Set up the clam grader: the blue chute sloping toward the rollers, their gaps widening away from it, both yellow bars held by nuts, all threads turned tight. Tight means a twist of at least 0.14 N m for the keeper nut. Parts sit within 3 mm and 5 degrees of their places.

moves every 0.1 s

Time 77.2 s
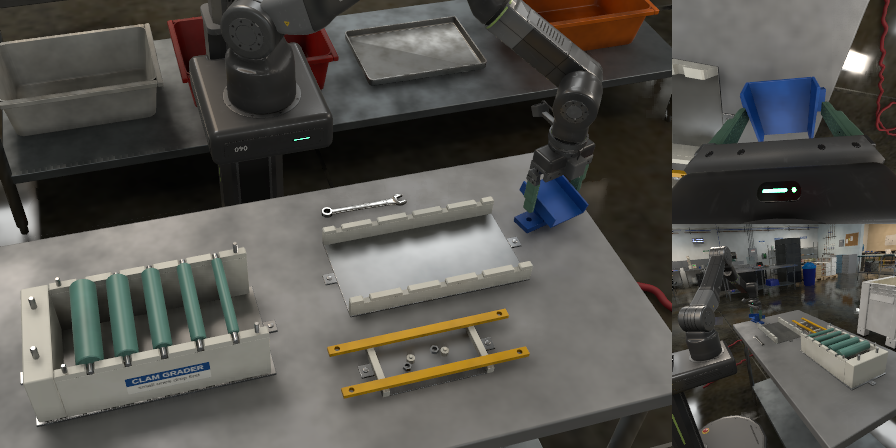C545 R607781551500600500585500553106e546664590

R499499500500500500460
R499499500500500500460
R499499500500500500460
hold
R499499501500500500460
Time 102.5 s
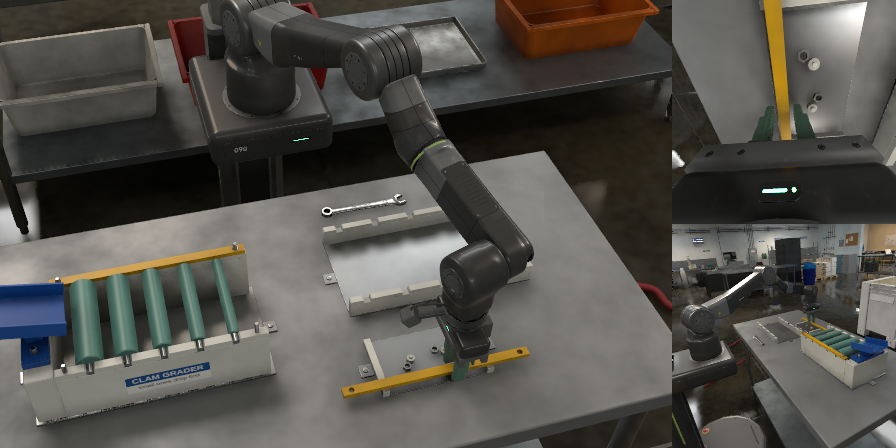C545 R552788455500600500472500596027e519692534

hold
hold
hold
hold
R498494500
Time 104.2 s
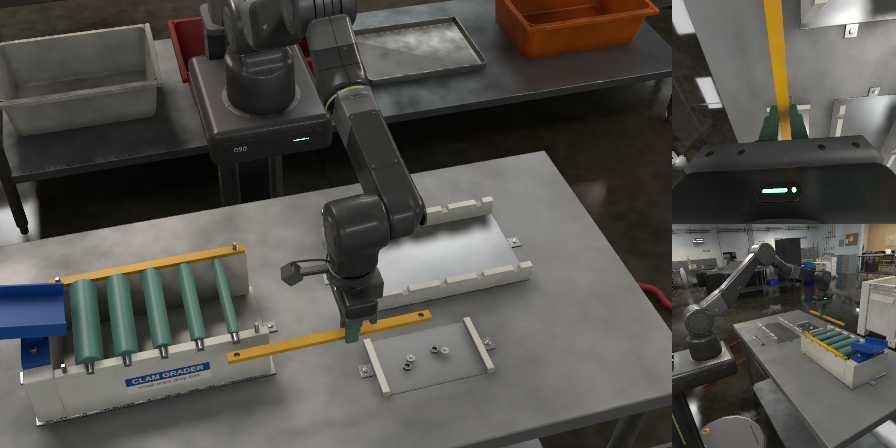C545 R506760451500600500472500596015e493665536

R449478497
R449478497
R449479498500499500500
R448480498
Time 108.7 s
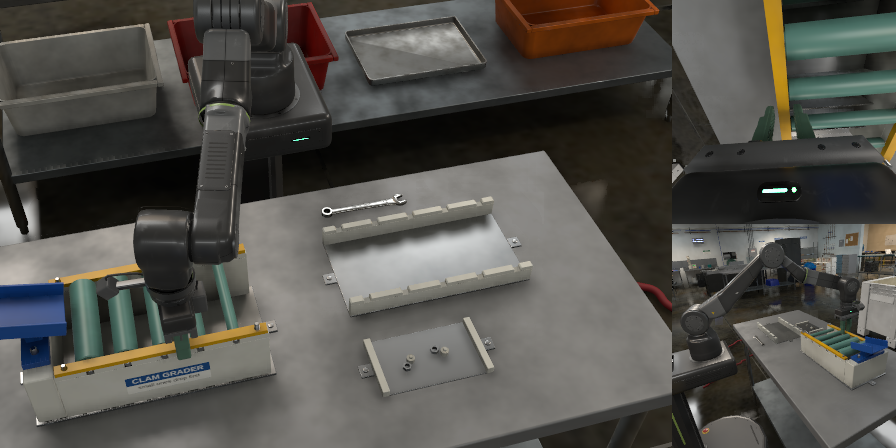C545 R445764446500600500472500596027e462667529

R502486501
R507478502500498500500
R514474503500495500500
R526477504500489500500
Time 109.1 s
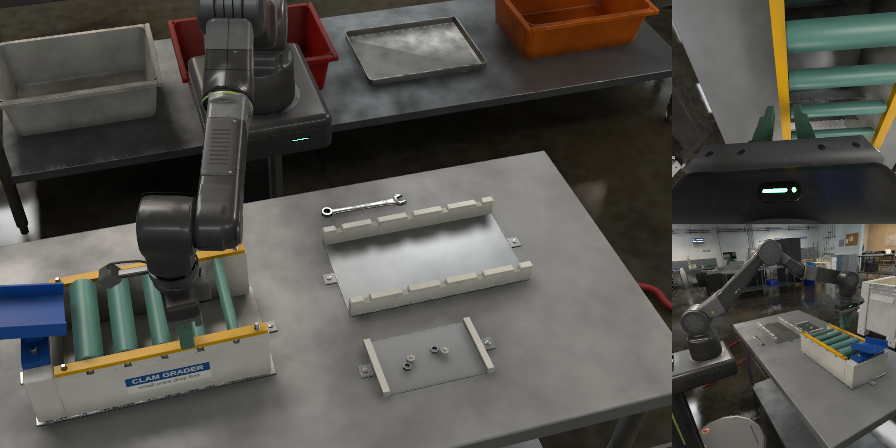C545 R447758446500600500470500595027e464664532

R542485505500483500500
R555494508500478500500
R561497509500476500500
R563499509500475500500
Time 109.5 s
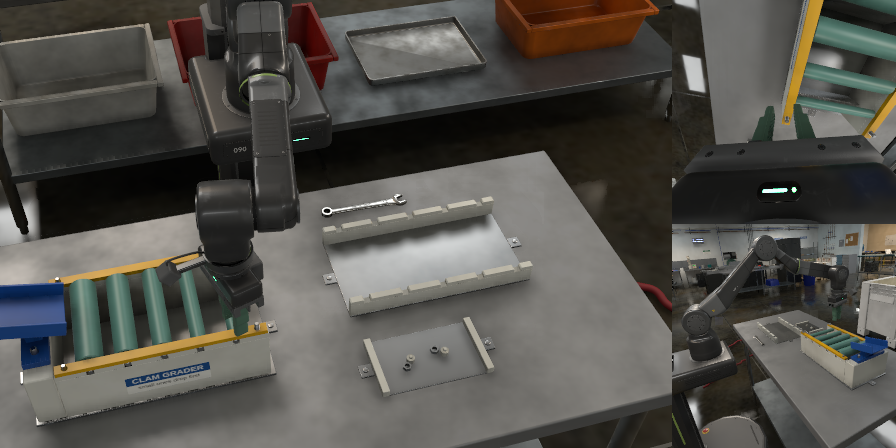C545 R469752449500600500442500582027e474660535

R564502508500474500500
R563509508500475500500
R560517508500476499500
R558524508500477499500
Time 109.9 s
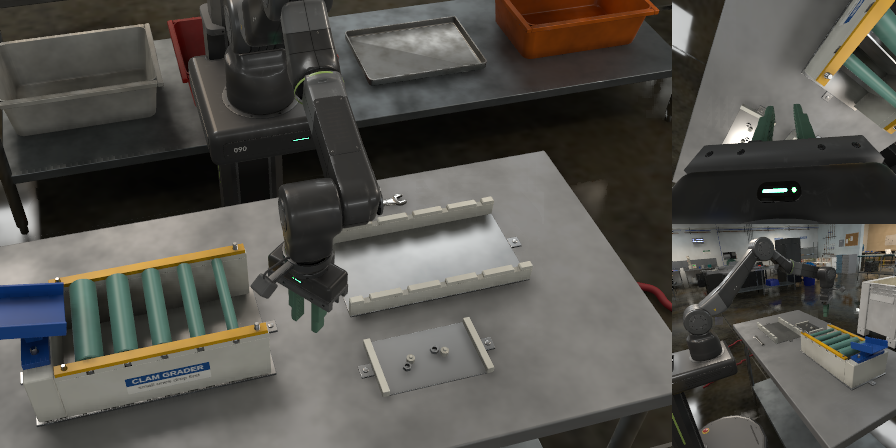C545 R496756452500600500416499555027e487661537

R556528507500478499500
R555530507500478500500
R554530507500478500500
R549529507500480499500
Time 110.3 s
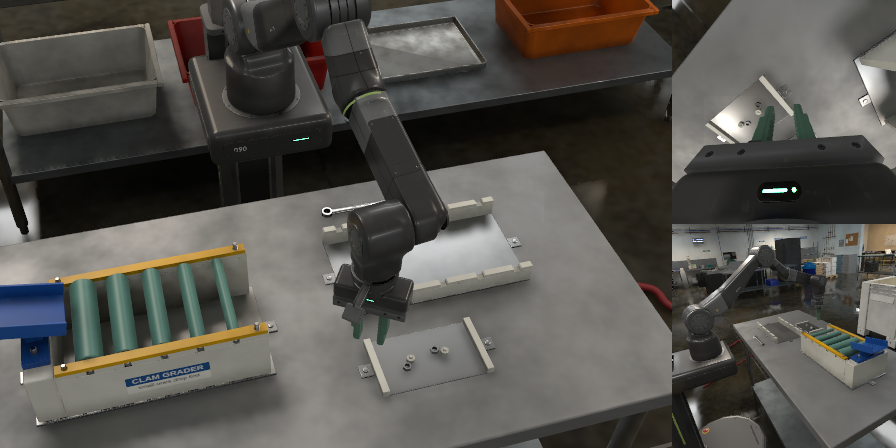C545 R520769455499600501403499524027e501669536

R540528506500484499500
R528526504500489499500
R518521503499493499500
R508513502499496499500
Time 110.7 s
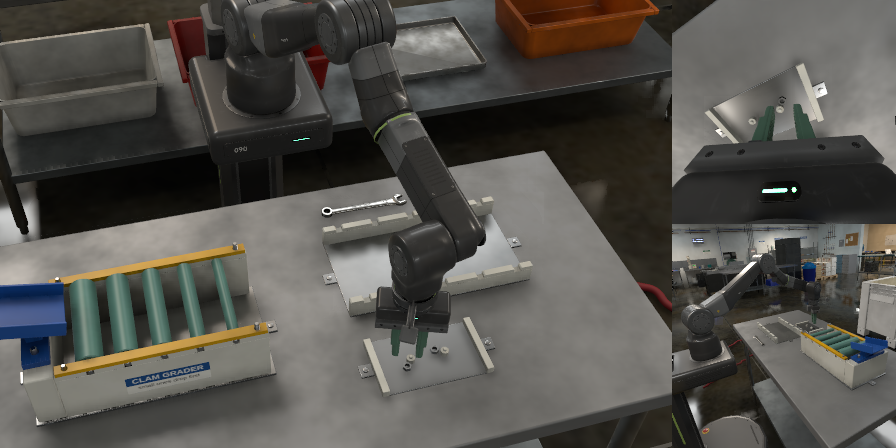C545 R532779457500600501400500507027e509677535

hold
R499500501500500500500
R499499501
hold
hold
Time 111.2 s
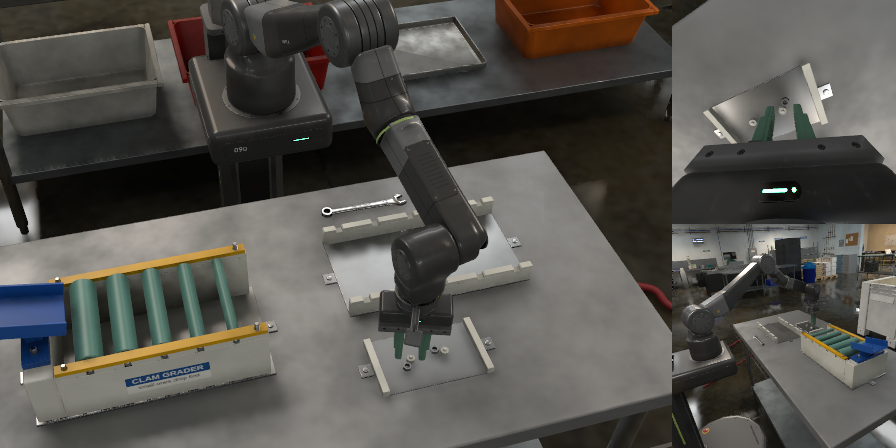C545 R534782457500600500400500505027e509678535

hold
hold
hold
R498499500
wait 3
R499505501500507500500
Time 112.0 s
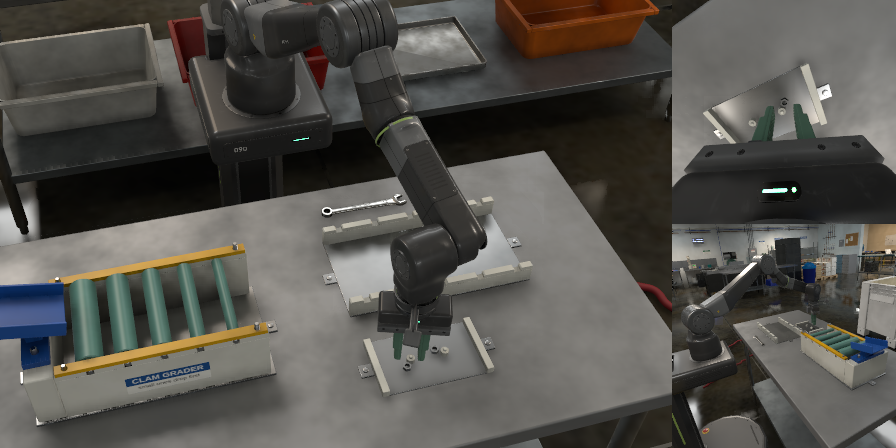C545 R533782457500600500400500505027e509678535

R499511501500514500500
R499515501500513500500
R499515501500508500500
R499513501
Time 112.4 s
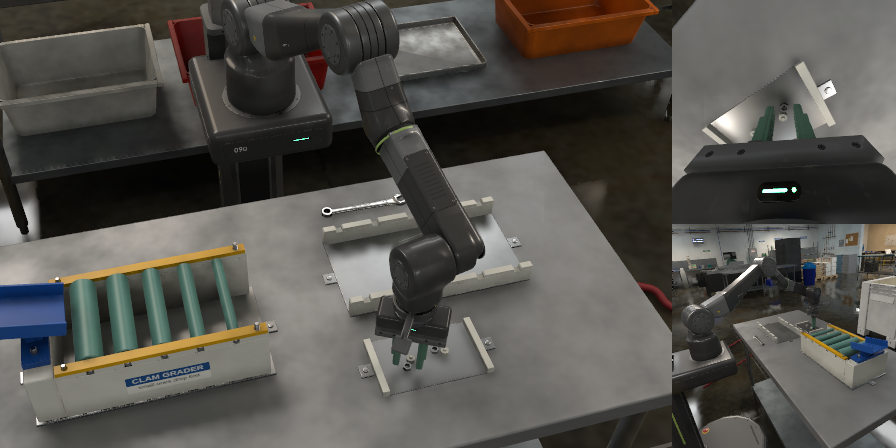C545 R533788457500600501402500521027e510681533

R499510500
hold
R499501501
hold
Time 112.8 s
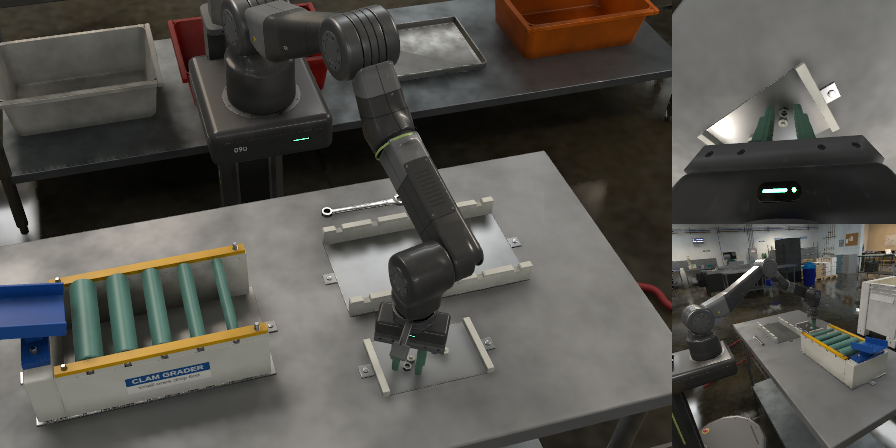C545 R533790457500600501402500522027e510683533

hold
R500500501500501500473
hold
hold
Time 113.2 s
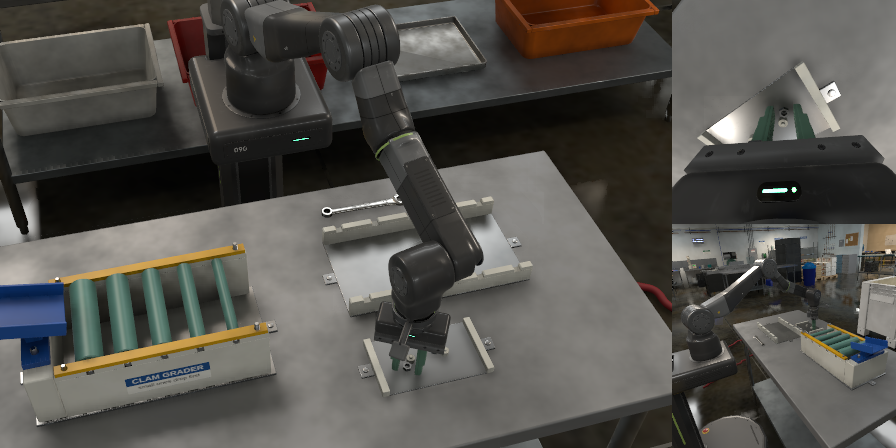C545 R533790457500600501403500523027e510683533

hold
hold
hold
R499498501
R498492501
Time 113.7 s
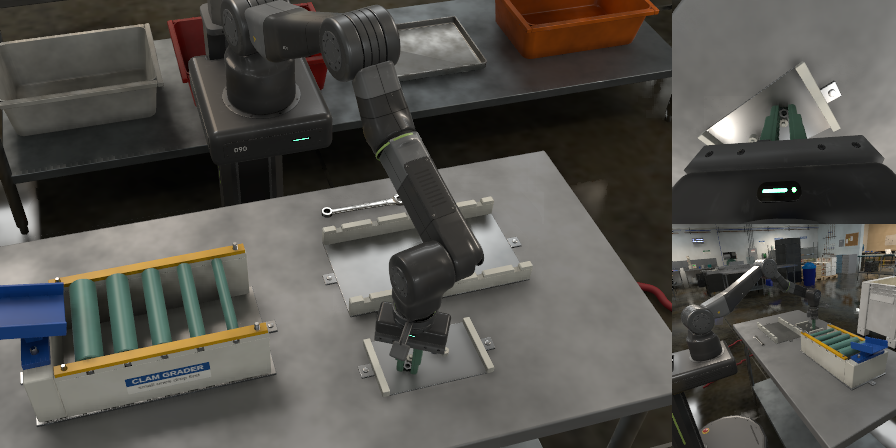C545 R533790457500600501403500523012e510683533

R497483502
R492473505500501500500
R485467509499502500500
R474467514499505500500
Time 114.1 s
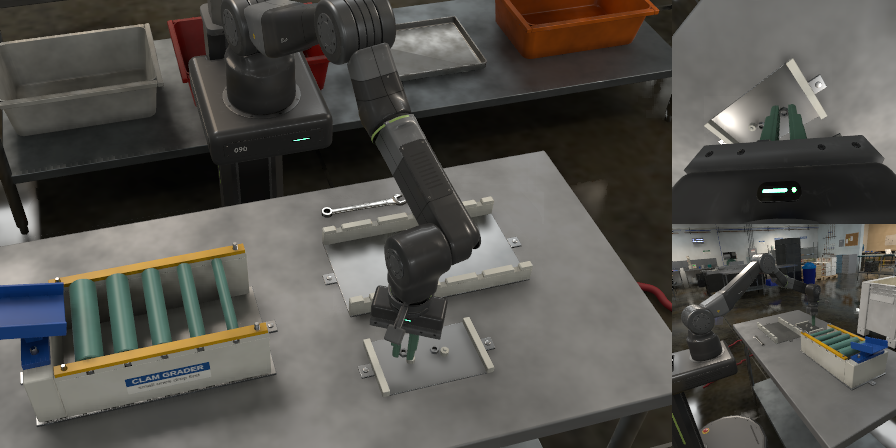C545 R530781459500600500403500524012e507675536

R465471519500507500500
R460475522501508500500
R458477524501508500500
R457477524500508500500
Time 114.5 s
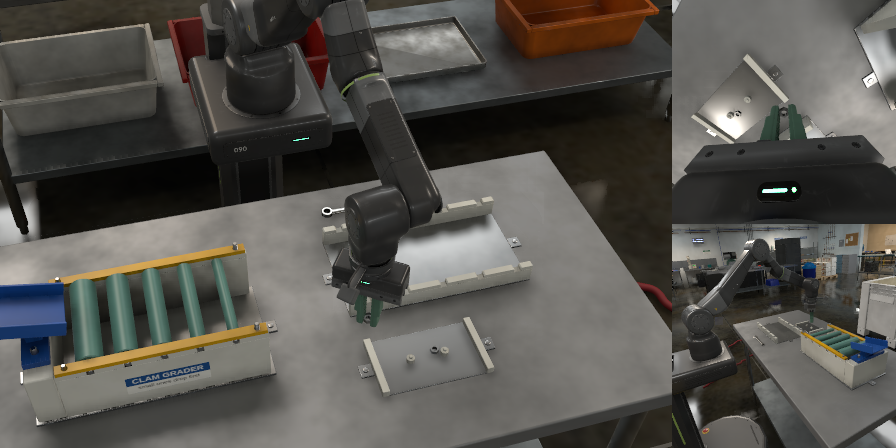C545 R514770467500600500406500535012e498659543

R458477524500508501500
R458478524501508501500
R458478524501508500500
R458478524500508500500
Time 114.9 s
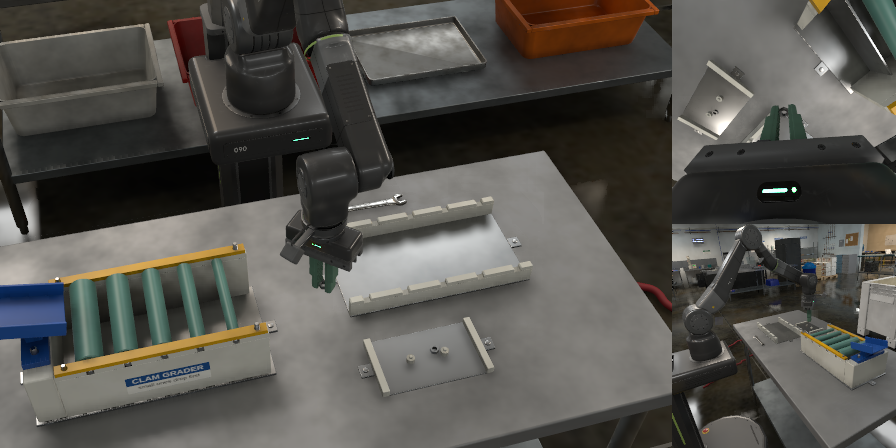C545 R496761477500600500411500546012e487647551

R458478524500508500500
R457482524500508501500
R456486525500508501500
R457492525500508500500
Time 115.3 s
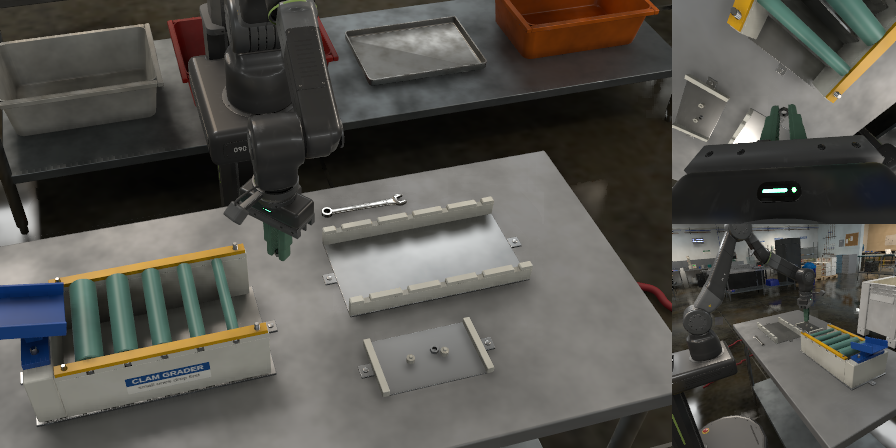C545 R480754486500600500416500555012e477638560

R459498524501508500500
R466505519501506501500
R475509514500505501500
R485510510
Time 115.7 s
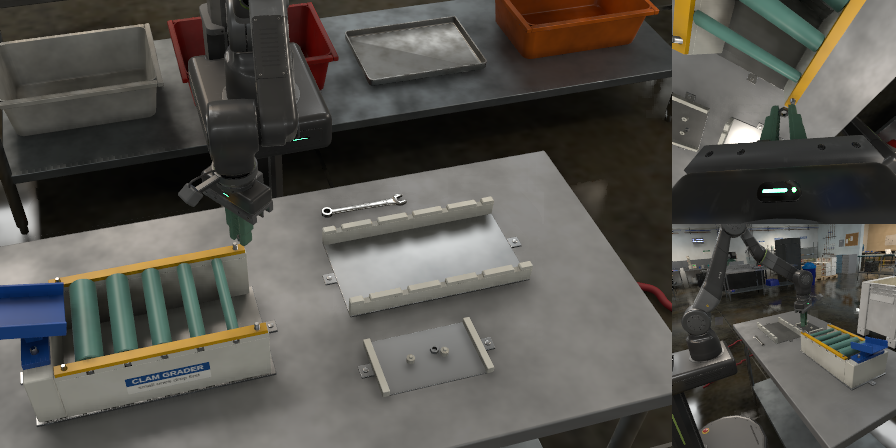C545 R463755495500600500423500564012e470635564

R491508506500502500500
R496505504
hold
hold
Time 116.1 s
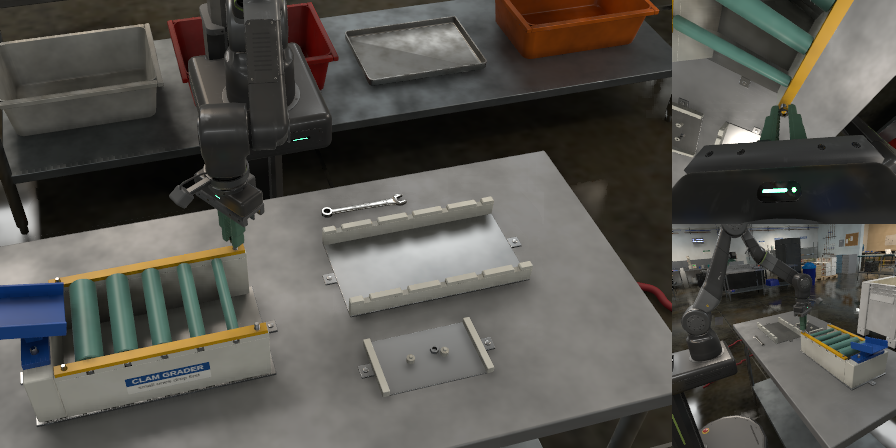C545 R460757496500600501424500565012e469635563

hold
hold
hold
R501500501
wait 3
R500501501499494500500
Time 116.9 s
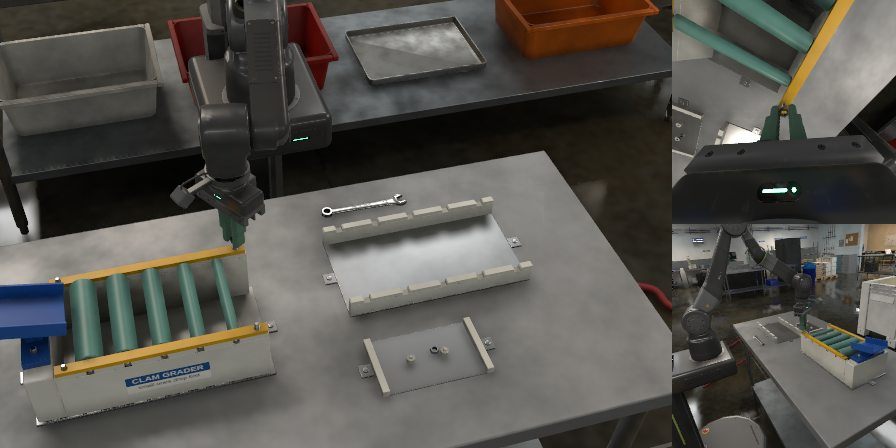C545 R461757496500600500424500565012e469635563

R500502500499488500500
R500503501500485500500
R501503501500484500500
R501502501500484500500
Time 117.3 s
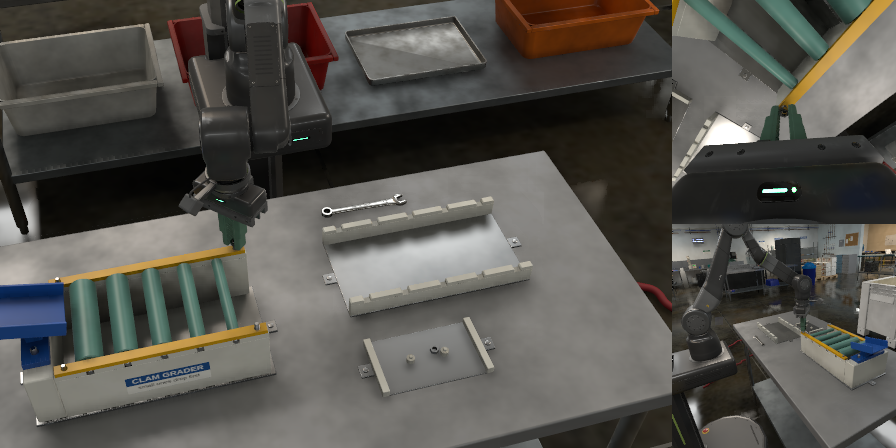C545 R461759496500600500411500546012e470636562

R500502501500484500500
R500502501500486500500
R500502501500490500500
R500502501500495500500
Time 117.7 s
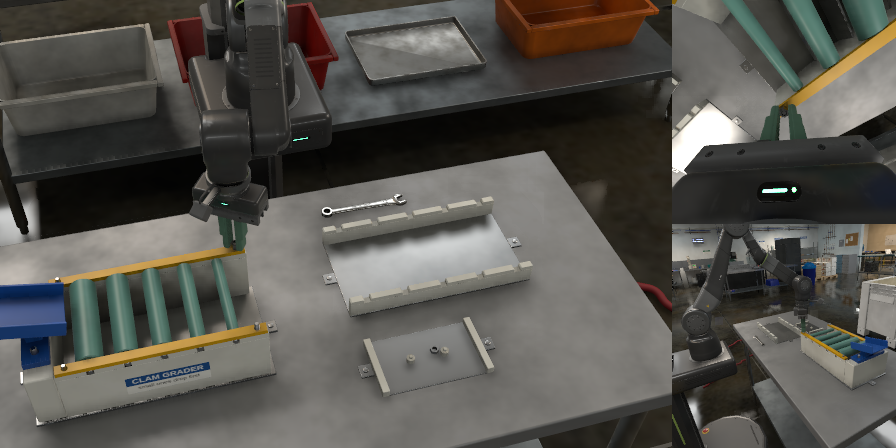C545 R461760496500600500404500529012e470636561

R500502501
R500502501
hold
R500501501
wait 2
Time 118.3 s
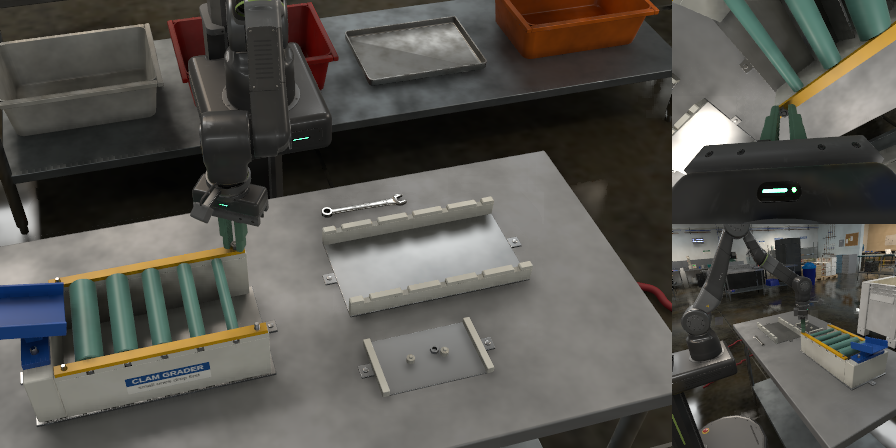C545 R461760496500600500404500529012e470636561

R500501501499522500500
R500501501499545500500
R500501501500555500500
R500501501500555500500
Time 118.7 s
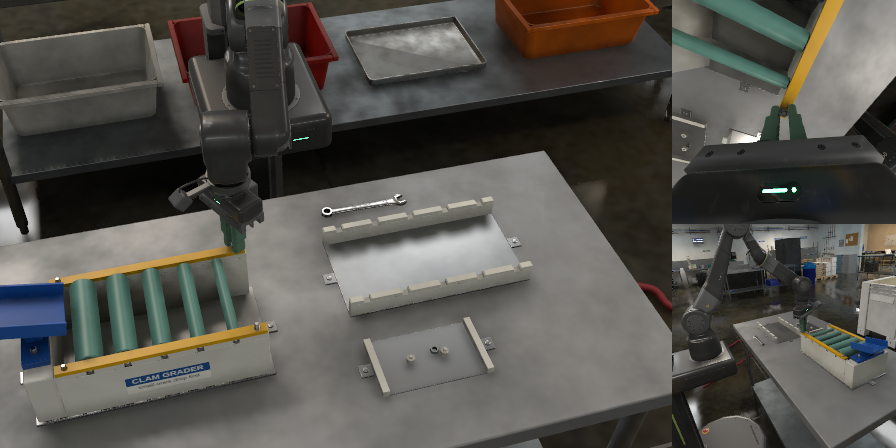C545 R461761496500600500431500572012e470636561

R500501501500556500500
R500501501500556500500
R500501501500556500500
R500501501500556500500
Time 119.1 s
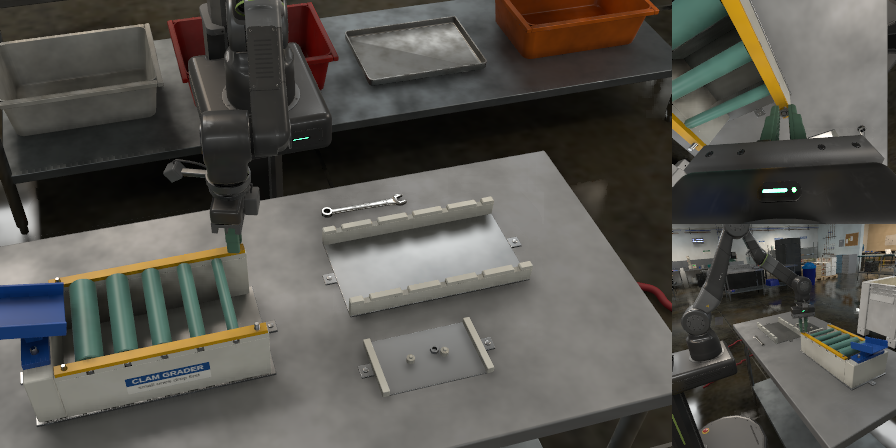C545 R461761496500600500515500599012e470636561

R500501501500556500500
R500501501500556500500
R500501501500556500500
R500501501500556500500
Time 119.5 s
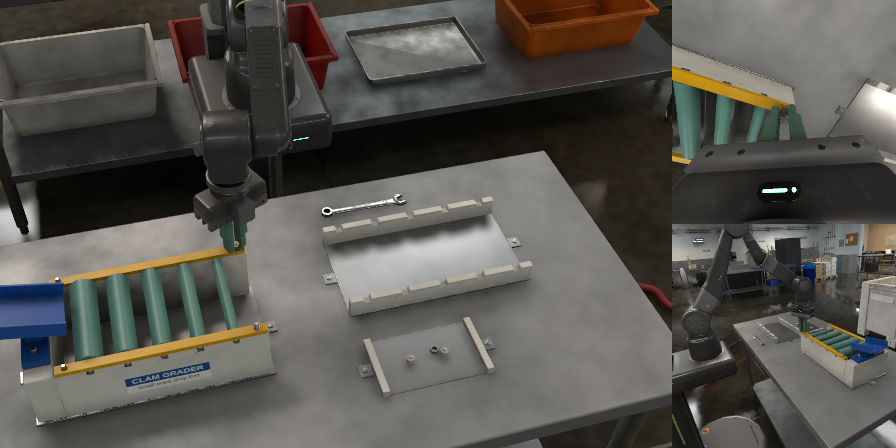C545 R461761496500600500582500557012e470636561

R500501501500556500500
R500501501500556500500
R500501501500556500500
R500501501500555500500
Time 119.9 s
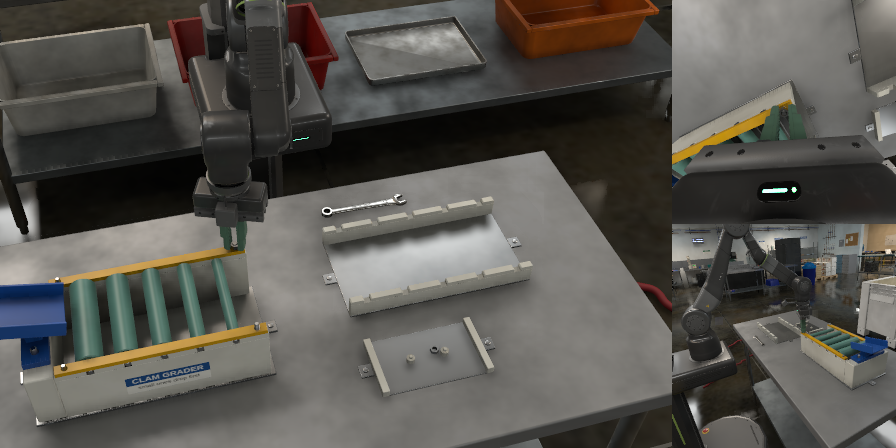C545 R461761496500600500598500480012e470636561

R500501501500555500500
R500501501500556500500
R500501501500556500500
R500501501500556500500
